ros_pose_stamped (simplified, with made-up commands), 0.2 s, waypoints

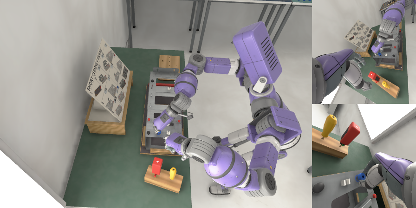R 570 129 181, 19 -18 -96, 71 71 1, 10, tips 15 29 124, 15 64 126, 6 45 63, -11 43 56. L 498 353 393, 0 0 -100, -68 73 0, 60, tips 15 -9 124, 24 -84 125, 6 -84 125, -10 -40 66. Base. Camera 580 769 1211, 1 -62 -78, -100 -5 3
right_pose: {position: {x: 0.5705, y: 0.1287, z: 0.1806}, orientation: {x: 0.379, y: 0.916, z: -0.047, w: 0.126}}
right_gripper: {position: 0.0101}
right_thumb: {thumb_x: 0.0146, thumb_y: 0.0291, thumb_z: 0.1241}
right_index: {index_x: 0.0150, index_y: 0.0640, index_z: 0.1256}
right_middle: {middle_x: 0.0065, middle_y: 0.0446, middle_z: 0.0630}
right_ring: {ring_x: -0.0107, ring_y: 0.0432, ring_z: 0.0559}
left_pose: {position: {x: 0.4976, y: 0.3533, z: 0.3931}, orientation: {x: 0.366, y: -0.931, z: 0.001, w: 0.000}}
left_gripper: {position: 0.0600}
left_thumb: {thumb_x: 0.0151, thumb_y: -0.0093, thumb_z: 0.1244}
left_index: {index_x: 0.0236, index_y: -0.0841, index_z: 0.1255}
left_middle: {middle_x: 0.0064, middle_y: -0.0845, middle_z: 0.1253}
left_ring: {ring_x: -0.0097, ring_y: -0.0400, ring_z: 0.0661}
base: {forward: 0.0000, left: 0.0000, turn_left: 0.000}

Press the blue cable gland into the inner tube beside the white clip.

right_pose: {position: {x: 0.5713, y: 0.1272, z: 0.1773}, orientation: {x: 0.382, y: 0.920, z: -0.021, w: 0.081}}
right_gripper: {position: 0.0000}
right_thumb: {thumb_x: 0.0162, thumb_y: 0.0448, thumb_z: 0.1194}
right_index: {index_x: 0.0172, index_y: 0.0489, index_z: 0.1210}
right_middle: {middle_x: 0.0064, middle_y: 0.0446, middle_z: 0.0629}
right_ring: {ring_x: -0.0108, ring_y: 0.0433, ring_z: 0.0560}
left_pose: {position: {x: 0.4979, y: 0.3531, z: 0.3929}, orientation: {x: 0.366, y: -0.931, z: 0.001, w: 0.000}}
left_gripper: {position: 0.0603}
left_index: {index_x: 0.0236, index_y: -0.0839, index_z: 0.1255}
left_middle: {middle_x: 0.0063, middle_y: -0.0846, middle_z: 0.1254}
left_ring: {ring_x: -0.0097, ring_y: -0.0400, ring_z: 0.0662}
base: {forward: 0.0001, left: 0.0000, turn_left: 0.000}
